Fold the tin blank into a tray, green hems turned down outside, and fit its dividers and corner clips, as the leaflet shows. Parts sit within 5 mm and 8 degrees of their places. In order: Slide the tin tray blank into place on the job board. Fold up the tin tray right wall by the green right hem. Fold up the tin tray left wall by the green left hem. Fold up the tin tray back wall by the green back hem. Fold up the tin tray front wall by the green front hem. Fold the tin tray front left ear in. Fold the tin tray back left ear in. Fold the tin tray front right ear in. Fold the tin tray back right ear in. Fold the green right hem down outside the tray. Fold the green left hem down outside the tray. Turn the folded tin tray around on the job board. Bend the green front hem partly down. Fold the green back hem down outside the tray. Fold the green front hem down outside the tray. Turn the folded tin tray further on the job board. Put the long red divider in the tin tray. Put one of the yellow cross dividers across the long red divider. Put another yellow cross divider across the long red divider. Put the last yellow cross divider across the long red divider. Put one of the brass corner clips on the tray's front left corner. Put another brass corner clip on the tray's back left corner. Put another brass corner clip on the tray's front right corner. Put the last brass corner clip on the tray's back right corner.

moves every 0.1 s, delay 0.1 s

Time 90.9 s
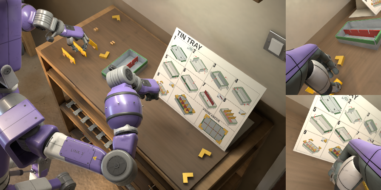C554 R502758440499600500591500542000t521544580i517548624m506544574r490540566e481727355 L425773522507600501408507462018t515469624i524437625m506436625r490459566e328737534

L471501509500483501500
L471502509500482501500
L471504509500482501500
L475506508500485501500
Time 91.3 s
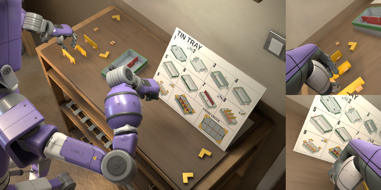C554 R502758440500600500591500542000t521544580i517548624m506544574r490540566e481727355 L412773526506600503421506439018t515469624i524437625m506436625r490459566e318735531

L485505505500491501500
L495502501
hold
hold
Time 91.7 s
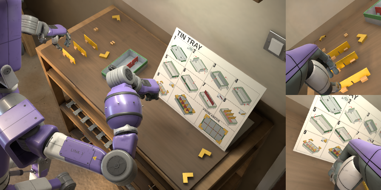C554 R502758440500600500591500542000t521544580i517548624m506544574r490540566e481727355 L406775528504600504429506430018t515469624i524437625m506436625r490459566e314735530

L500508500501500500500
L501517499t500497500i500502500m500502500
L501522499t500495500i500504500m500505500
L500523500i500504500
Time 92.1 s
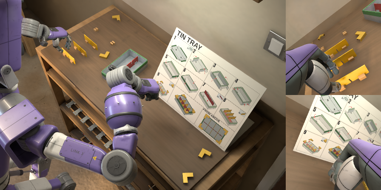C554 R502758440500600500591500542000t521544580i517548624m506544574r490540566e481727355 L407780528504600505429506430016t515468624i524438625m506437625r490459566e314736530

L500515500t500496500i500505500m500505500
L500505500t500496500i500505500m500505500
Lt500496500i500505500m500505500
Lt500496500i500505500m500505500
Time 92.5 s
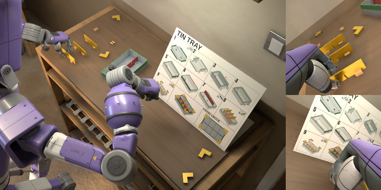C554 R502758440500600500591500542000t521544580i517548624m506544574r490540566e481727355 L407785528504600505429506430004t515463624i524444625m506444625r490459566e314738529

Lt500496500i500505500m500505500
Lt500499500i500501500m500501500
L500499500t500494498i499502499m500502498r500500499
L500493500t501489496i499504498m499504497r500500497
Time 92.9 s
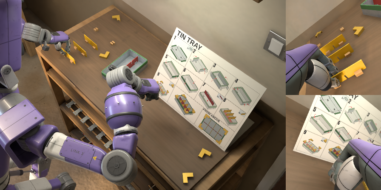C554 R502758440500600500591500542000t521544580i517548624m506544574r490540566e481727355 L407785528504600505429506430000t515461625i524447626m506446626r490459566e314738529

L501483500t501487495i499505497m499506496e500491502
L507469498t501489496r500500497
L517462497500499500500t501488496i498507498m500507497r500500497
R500500500 L533473494500498500500i498507498
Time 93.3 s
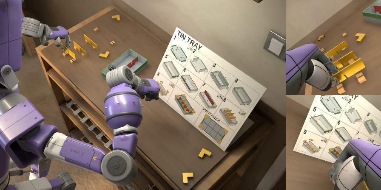C554 R501758440500600500591500542000t521544580i517548624m506544574r490540566e481727355 L409775528505600505429507430000t515459624i524447625m506447625r490459562e315735530

L547490491500498500500r500499497
L553498490500498500500
L555499490500498500500e563503504
L554499490500498500500r500499497
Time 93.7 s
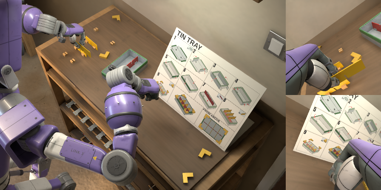C554 R502758440500600500591500542000t521544580i517548624m506544574r490540566e481727355 L429770524504600504431506428000t515460624i524447625m507447625r490458559e339737536

L554499490500497499500
L554500489500497499500
L554500490
L554500490501498499500e551495482
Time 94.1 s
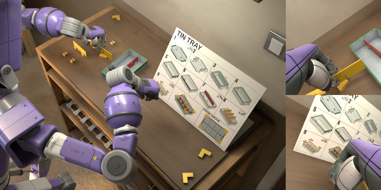C554 R501758440500600500591500542000t521544580i517548624m506544574r490540566e481727355 L453770519504600504434505425000t515460624i524447625m507447625r490458556e365738533

L553500490501497499500
L551504490
L546508492500498499500
L528506496
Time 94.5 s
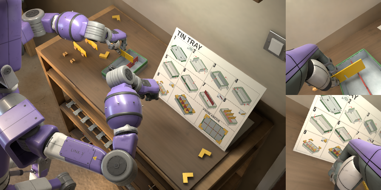C554 R501758440500600500591500542000t521544580i517548624m506544574r490540566e481727355 L475771515503600504436506423000t515460624i524447625m507447625r490458556e386736523

L509502499
hold
hold
L500505501500502498500
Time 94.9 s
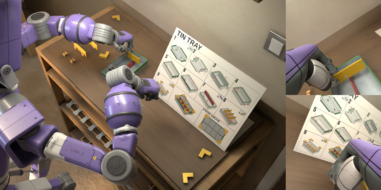C554 R501758440500600500591500542000t521544580i517548624m506544574r490540566e481727355 L480772514504600505437506422000t515460624i524447625m507447625r490458556e392737519

L501508502499504497500
L500510502
L500511501499501499500
L501512500
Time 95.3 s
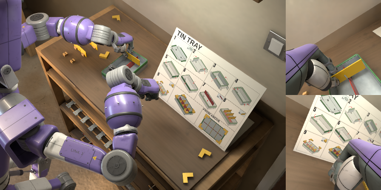C554 R501758440500600500591500542000t521544580i517548624m506544574r490540566e481727355 L480775514507600503434507425000t515460624i524447625m507447625r490458556e390739520

L500513500
L500519500e499506500
L500523500
L500516500
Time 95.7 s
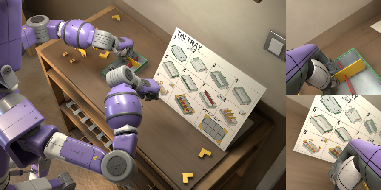C554 R501758440500600500591500542000t521544580i517548624m506544574r490540566e481727355 L481782514507600503434507425000t515460624i524447625m507447625r490458556e389742520

hold
hold
hold
L500500500500500500500
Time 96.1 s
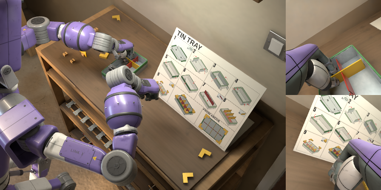C554 R501758440500600500591500542000t521544580i517548624m506544574r490540566e481727355 L481785514508600503434507425000t515460624i524448625m507447625r490458556e389744520

hold
hold
hold
Lt502489496i499505498m499505498r500499500
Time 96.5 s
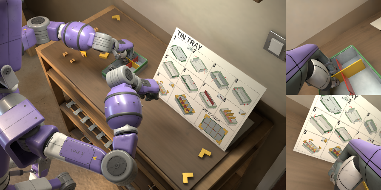C554 R501758440500600500591500542000t521544580i517548624m506544574r490540566e481727355 L481784514508600503434507425000t515460624i524448625m507447625r490458556e389744520

Lt501495498i500502499m500502499
Lt500501500i500499500m501500500r500501500
Lt500501500m500499500r500501500
Lt500502500i500498500m500498500
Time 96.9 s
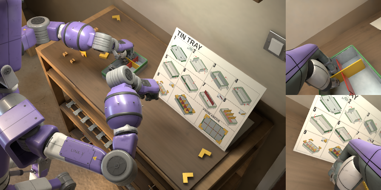C554 R501758440500600500591500542000t521544580i517548624m506544574r490540566e481727355 L480784514508600503434507425000t515461624i524446625m507447625r490458556e389744520

Lt500502500i500498500m500497500
Lt500503500i500497500
Lt500501500i500497500m500498500r500501502
L500499500t500501500r500501505
L500485500t500502500i500497500m499497500r500501507
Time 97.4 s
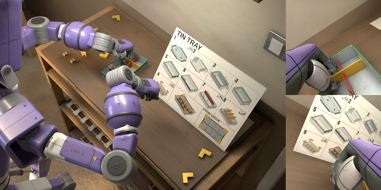C554 R501758440500600500591500542000t521544580i517548624m506544574r490540566e481727355 L481785514508600503434507425006t515464624i524443625m507443625r490458556e389744520

L499468500t500501500i500499500m500498500
L488467504t500505500i500495500m500494500r500501505
L474476511500501501500
L461488517t500504500e466493521
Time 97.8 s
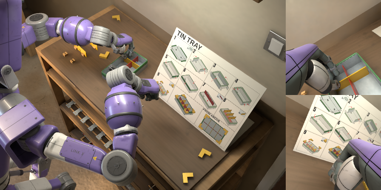C554 R502758440500600500591500542000t521544580i517548624m506544574r490540566e481727355 L479774515508600503434508425011t515466624i524440625m507440625r490460564e388739522

L453496519500502501500e455497523
L450502520e450501521
L450503520500502501500
L450503520
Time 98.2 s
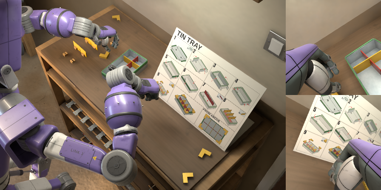C554 R501758440499600500591500542000t521544580i517548624m506544574r490540566e481727355 L459771523507600503432507427018t515470624i524437625m507436625r490460566e370738531

L450503520500502501500
L451502520500502502500
L450503520500502502500e444494501
L452505519
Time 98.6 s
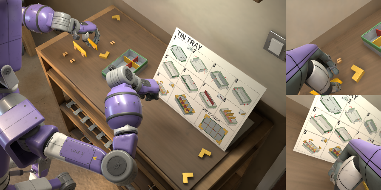C554 R501758440499600500591500542000t521544580i517548624m506544574r490540566e481727355 L437773532506600504430507429018t515470624i524437625m507436625r490460566e346739535

L453507519500501501500
L469506513
L489502505
hold
